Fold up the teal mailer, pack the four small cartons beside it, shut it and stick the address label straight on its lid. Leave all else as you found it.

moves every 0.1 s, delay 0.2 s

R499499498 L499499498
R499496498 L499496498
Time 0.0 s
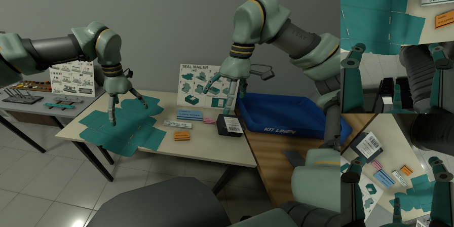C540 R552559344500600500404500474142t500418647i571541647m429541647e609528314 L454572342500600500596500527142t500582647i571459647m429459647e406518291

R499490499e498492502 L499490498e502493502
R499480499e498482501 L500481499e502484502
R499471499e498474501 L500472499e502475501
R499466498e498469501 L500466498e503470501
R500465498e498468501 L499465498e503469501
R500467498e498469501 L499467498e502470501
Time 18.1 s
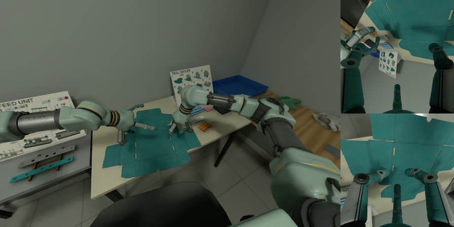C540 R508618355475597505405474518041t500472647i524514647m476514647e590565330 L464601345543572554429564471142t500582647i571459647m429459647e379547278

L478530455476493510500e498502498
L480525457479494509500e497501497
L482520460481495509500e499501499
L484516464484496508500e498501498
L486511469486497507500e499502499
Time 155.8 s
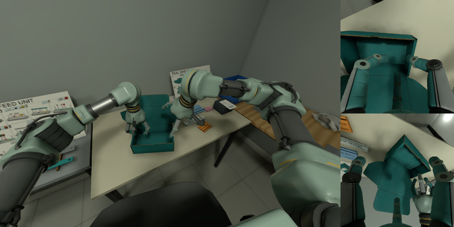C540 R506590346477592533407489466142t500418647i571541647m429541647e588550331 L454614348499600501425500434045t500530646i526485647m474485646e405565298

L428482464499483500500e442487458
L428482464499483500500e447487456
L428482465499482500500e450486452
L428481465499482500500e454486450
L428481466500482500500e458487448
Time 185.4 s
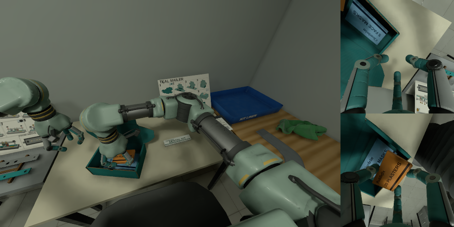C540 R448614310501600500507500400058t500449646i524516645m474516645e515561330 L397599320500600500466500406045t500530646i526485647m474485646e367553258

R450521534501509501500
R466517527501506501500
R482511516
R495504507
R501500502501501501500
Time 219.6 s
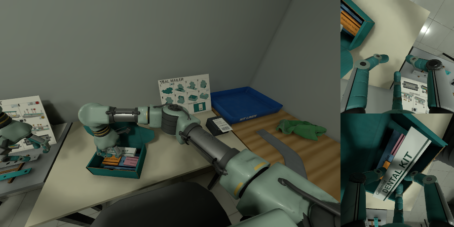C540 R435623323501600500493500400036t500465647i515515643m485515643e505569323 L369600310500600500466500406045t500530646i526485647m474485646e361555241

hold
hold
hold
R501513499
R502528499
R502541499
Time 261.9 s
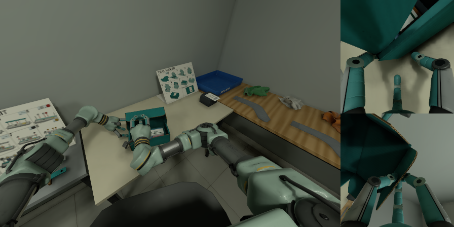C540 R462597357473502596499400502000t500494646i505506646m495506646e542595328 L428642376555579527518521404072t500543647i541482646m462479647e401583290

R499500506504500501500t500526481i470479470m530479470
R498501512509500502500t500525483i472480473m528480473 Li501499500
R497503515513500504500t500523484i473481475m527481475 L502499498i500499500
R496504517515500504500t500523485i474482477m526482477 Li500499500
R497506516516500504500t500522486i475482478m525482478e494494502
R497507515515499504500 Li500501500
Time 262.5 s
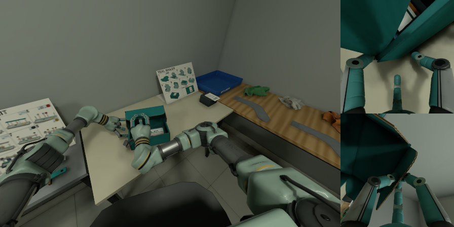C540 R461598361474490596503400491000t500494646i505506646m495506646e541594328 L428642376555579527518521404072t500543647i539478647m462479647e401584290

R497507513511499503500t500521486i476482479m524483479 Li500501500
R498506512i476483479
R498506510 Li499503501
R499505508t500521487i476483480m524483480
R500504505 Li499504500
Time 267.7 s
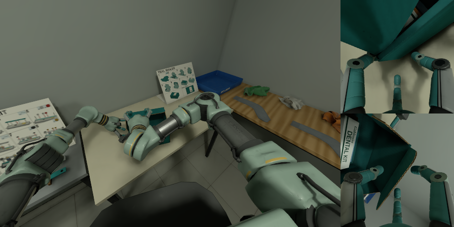C540 R462593355475532591491405531069t500457646i536521646m463522647e536559336 L429642376555579527518521404071t500543647i537479646m462479647e401584290

R496471497469501491500
R486462512465501491500
R479460522463500491500e492476497
R475465526462499491500
R475478526463499492500
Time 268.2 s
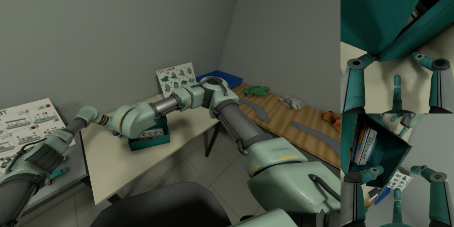C540 R461585354482566573482425563069t500457646i536521646m463522647e536545336 L428642376555579527518521404071t500543647i537479646m462479647e400584290

R478489524466499493500
R485497516475499495500
hold
hold
R502498500
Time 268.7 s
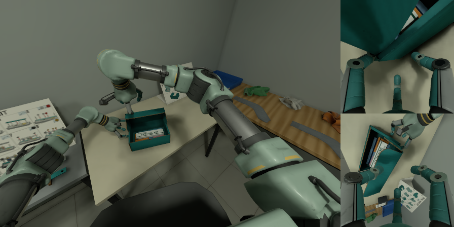C540 R452580362490593536475462589069t500457646i536521646m463522647e526542333 L429643376555579527518521404071t500543647i537479646m462479647e401584290

hold
hold
hold
hold
R500511504497499499500
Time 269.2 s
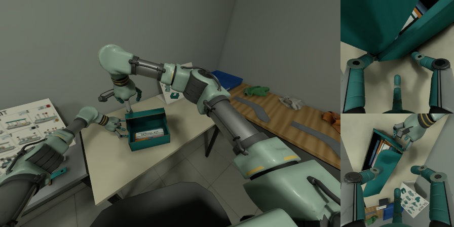C540 R452580362491594534475465590069t500457646i536521646m463522647e525542333 L429643376555579527518521404071t500543647i537479646m462479647e401584290

R499522508495499499500
R499528506
R501527500
R503524494501500500500
R505522491503500501500
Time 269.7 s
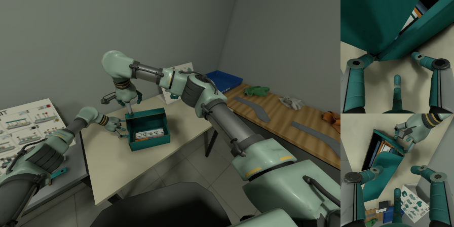C540 R451587364491595530474469591069t500457646i536521646m463522647e524547333 L429643376555579527518521404071t500543647i537479646m462479647e401584290

R504521490e506523503
R504521491503500501500
R502522495
R501522499500500500500
R500521504496500499500t500500501
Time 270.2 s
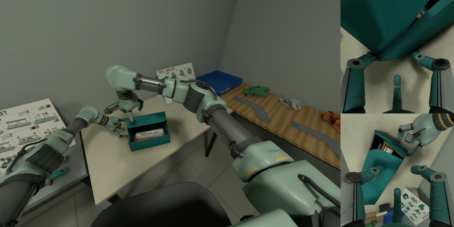C540 R452596361491594533474466590069t500457646i536521646m463522647e526554334 L428643376555579527518521404071t500543647i537479646m462479647e401584290

R499520508492500498500
R498519512489500497500
R498519512488500497500
R499518506t500502500
R502518500t500503500 Li501501500
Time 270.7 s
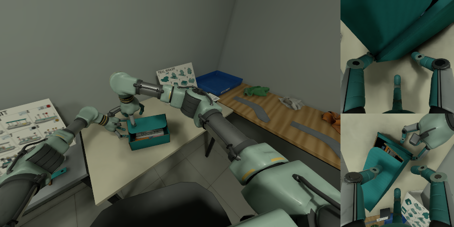C540 R451604364494597523473477593070t500455647i536521646m463522647e522559333 L429643376555579527518521404071t500543647i537477646m462479647e401584290

R503517494501500500500 Li501502500
R504517491504500501500t500505499
R505517490506500502500 Li501503500
R505517490508500502500t500505499 Li501504500
R505517490511500503500t500505500
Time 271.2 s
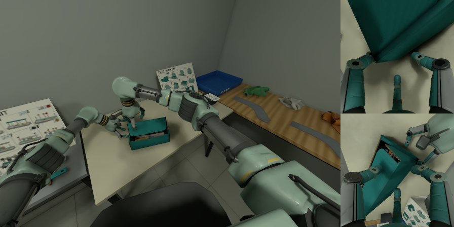C540 R451611363494598521473478594070t500456647i536521646m463522647e523563333 L428643376555579527518521404072t500543647i537476646m462479647e401584290

R505516490513500504500 Li502505500
R504512492511500504500
Li502506500
hold
Li502506500
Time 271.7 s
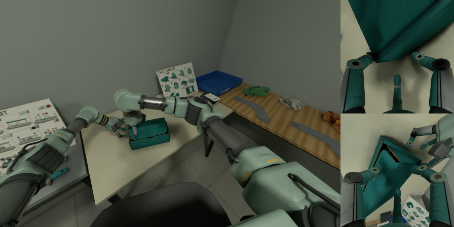C540 R452616359490594533474466590069t500457647i536521646m463522647e528568334 L428643376555579527518521404071t500543647i537476647m462479647e401584290

hold
Rt500504499 Li502506500
Li502507500
R503503499502500500500
R505506498503500501500 Li503507500
R508509495505500501500t500504500
R511509494508500502500
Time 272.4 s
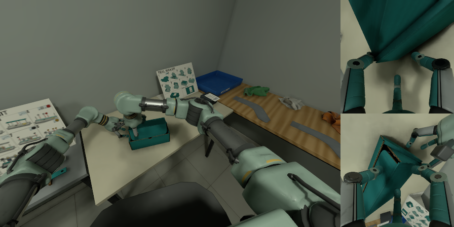C540 R453618359490593534474464590069t500458646i536521646m463522647e529569334 L428643376555579527519521404071t500543647i537478647m462479647e401584290

R514507491513500503500
R516505489515500504500
R514504488507500502500
R511505489496500499500t500501501
R507508491486500496500t500499501
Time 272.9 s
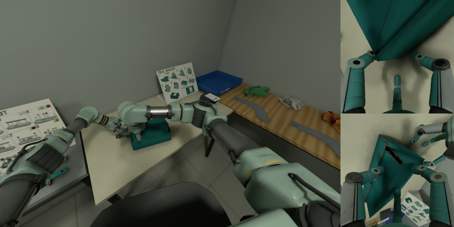C540 R457621356487588546475452584067t500461646i536521646m464522647e535573334 L429643376555579527518521404071t500543647i540482647m462479647e401584290

R505512493480500495500t500498500m499497500 Li498497500
R503514493478500495500t500497500 Li498495500
R502516494479500495500m499496500 Li498495500
R502515495484500496500m499495500
R502513496490500498500
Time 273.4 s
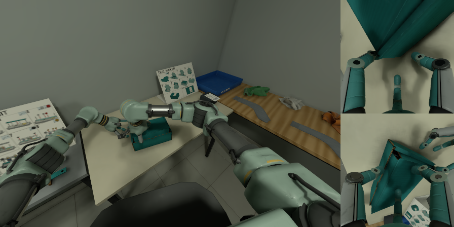C540 R459626353493596525473474592069t500458647i537522646m463523647e534573334 L429643376555579527518521404071t500543647i538479647m462479647e401584290

R501511497495500499500
R501510498m500497500
hold
hold
R502503499m501499500
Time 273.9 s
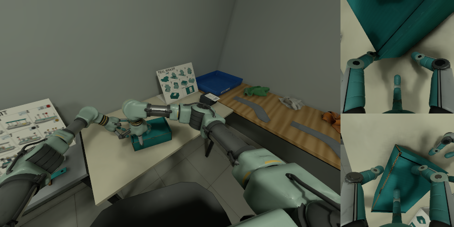C540 R459630352495598517472482594069t500458647i537522646m462520646e532575333 L429643376555579527518521404071t500543647i538478647m462479647e401584290

Ri501500501
Rm502499500
hold
R502501500t500505500i497497501m505498501 L499497498
R502494500t500512500i490494500m511495500 L488494496
R505484500 L475487492
R517472502t500506500i491494500m510495500e514486506 L464473482
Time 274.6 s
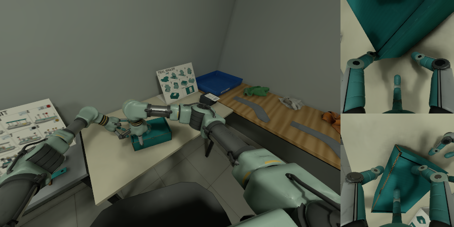C540 R459630352495598517472482594063t500463647i535521647m464520647e532575334 L428643376555579527518521404071t500543647i538478647m462479647e400584290

R531460503t500502500i496497500 L462459471e456481473
R541457504t500507498i493496498m507496498 L476451460
R545458504t500501500i499500500m501500500 L494450453
R547459505 L510451447
R550458506 L519450443
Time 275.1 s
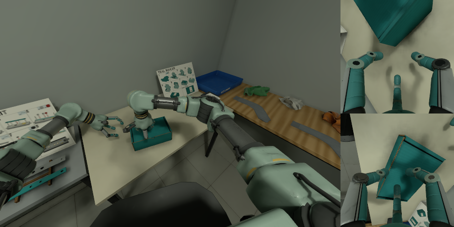C540 R470617354495598517472482594039t500473646i524514646m476514646e543566337 L417628365555579528518521404071t500543647i538478647m462479647e384577278

R544464505 L523448439
R530475503 L526447436
L526446435
L526446436
L522454446
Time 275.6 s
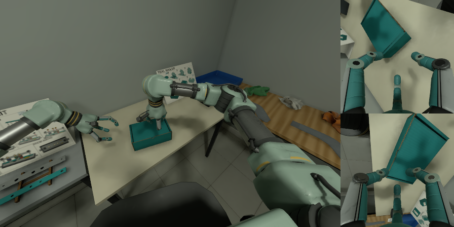C540 R484605356495598517472482594044t500470647i526515647m474515647e556556338 L424609343554579528518522404071t500543647i538478647m462479647e368568260

L515470465
L509485482
hold
hold
hold
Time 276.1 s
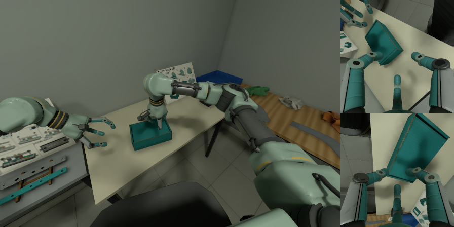C540 R484605356495598517472483594044t500470647i526515647m474515647e557556339 L430597329555579528518521404071t500543647i538478647m462479647e364561252

hold
B502498500
B509491500
B519482500
B528473500
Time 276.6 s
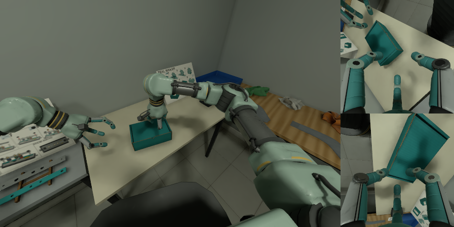C540 R485604356495598517472482594044t500470647i526515647m474515647e558556340 L430597330555579528518521404071t500543647i538478647m462479647e365562254

B536465499
B542460499
B545457500
B546456500
B544457500
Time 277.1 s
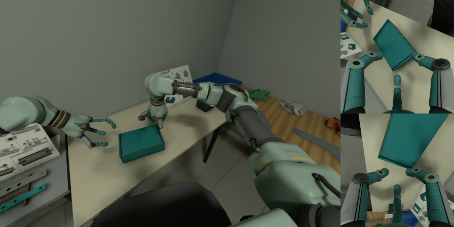C540 R485605357495599516472483595044t500470647i526515647m474515647e555557335 L431597330555579527518521404071t500543647i538478647m462479647e363562250

B540461500
B535466500
B527474499
B518483500
B508492500
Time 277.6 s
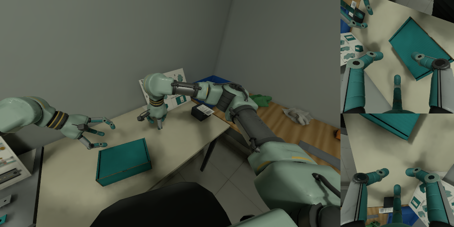C541 R484605355495599516472483594044t500470647i526515647m474515647e556556337 L430597328555579527518520404071t500543647i538478647m462479647e363561250

hold
hold
hold
hold
hold
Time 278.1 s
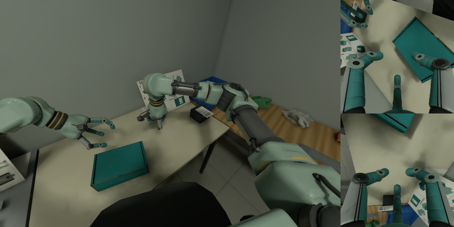C540 R485604356495598517472482594044t500470647i526515647m474515647e557556339 L430597329555579528518521404071t500543647i538478647m462479647e364561253

hold
L501498499
hold
hold
hold
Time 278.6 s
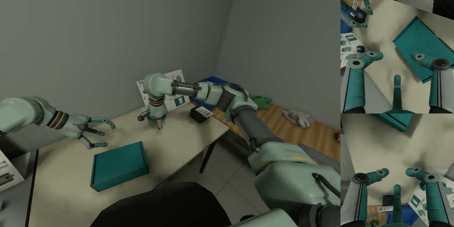C540 R484605356495598517472483594044t500470647i526515647m474515647e557556338 L430597329555579527518521404071t500543647i538478647m462479647e364561252

hold
hold
hold
R515501502497508507500
R528503505493516515500
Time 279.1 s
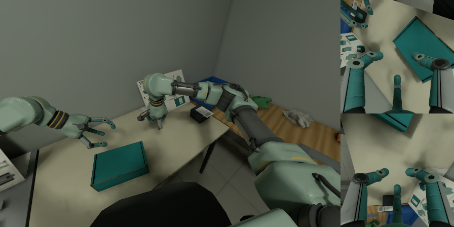C540 R484605356495599517472483594044t500470647i526515647m474515647e557556338 L430597329555579527518521404071t500543647i538478647m462479647e364561252

R541505508490523521500
R546506509488525523500
R547506510488526524500
R546506509488526524500e565531474
R546506509489527524500e563532469
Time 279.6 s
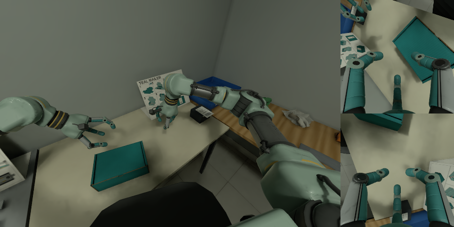C540 R497607359475596508502492600044t500470647i526515647m474515647e578564334 L430597329555579527518521404071t500543647i538478647m462479647e364561252

R547507509489527524500
R547507509488527524500
R548507510488526524500
R548507510488526524500
R548507510489526524500
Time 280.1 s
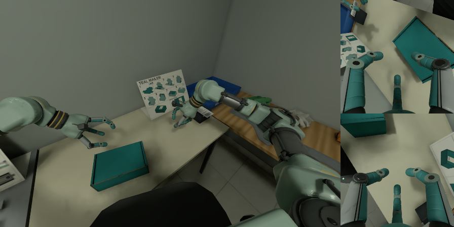C540 R514610363447585507536515592044t500470647i526515647m474515647e603575321 L430597329555579527518521404071t500543647i538478647m462479647e364561252

R547508509489526524500
R547508509489526524500
R548508509489527524500
R548507509488527524500
R548507509488527524500
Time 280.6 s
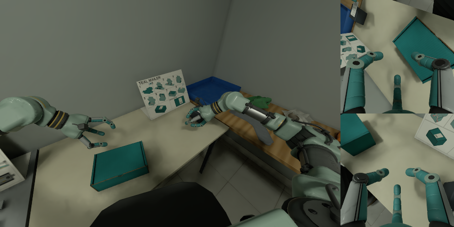C540 R531613367427566518556544570044t500470647i526515647m474515647e621579303 L430597329555579527518521404071t500543647i538478647m462479647e364561252

R548508510488527524500
R548508511489527524500
R548509512489527524500
R548509513489527524500e510512473
R548509514488527523500e506521473
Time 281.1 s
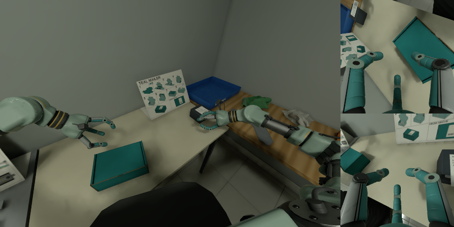C540 R550615373418544537557572539044t500470647i526515647m474515647e631578289 L430597330555579527518521404071t500543647i538478647m462479647e364561252

R547510516488526523500e501530474
R547511517488526524500e496537475
R546512520489527524500e491541479
R545512522489527524500e487542483
R542513527489527524500e483541490
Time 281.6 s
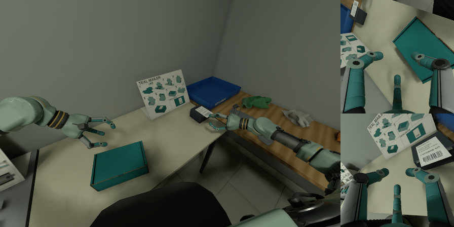C540 R568619381424527560538592508044t500470647i526515647m474515647e631589279 L430597330555579527518521404071t500543647i538478647m462479647e364561253

R537512528489526523500e481537497
R525509522492519517500e484527501
Re490515502
R505501504
hold
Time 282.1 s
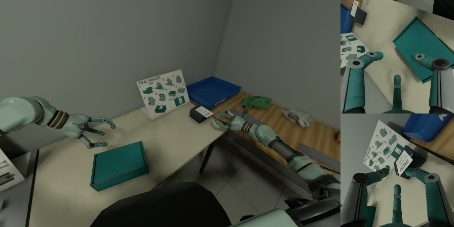C540 R581624391439517577512598487044t500470647i526515647m474515647e626601276 L430597330555579527518521404071t500543647i538478647m462479647e363561253

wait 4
R499498499
R498497499
hold
R498498499
hold
